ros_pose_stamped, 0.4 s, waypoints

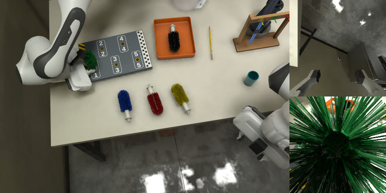R 641 -406 57, -79 30 -54, 36 93 -1, 17. L 516 263 170, 40 -9 -91, 9 99 -5, 70. Camera 826 151 1013, -23 -29 -93, -68 73 -6
right_pose: {position: {x: 0.6410, y: -0.4062, z: 0.0574}, orientation: {x: -0.162, y: -0.862, z: -0.084, w: 0.473}}
right_gripper: {position: 0.0173}
left_pose: {position: {x: 0.5161, y: 0.2633, z: 0.1697}, orientation: {x: 0.041, y: 0.977, z: -0.036, w: 0.208}}
left_gripper: {position: 0.0701}

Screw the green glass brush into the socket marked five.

right_pose: {position: {x: 0.6427, y: -0.4047, z: 0.0586}, orientation: {x: -0.150, y: -0.865, z: -0.082, w: 0.472}}
right_gripper: {position: 0.0333}
left_pose: {position: {x: 0.5158, y: 0.2639, z: 0.1700}, orientation: {x: 0.041, y: 0.977, z: -0.036, w: 0.208}}
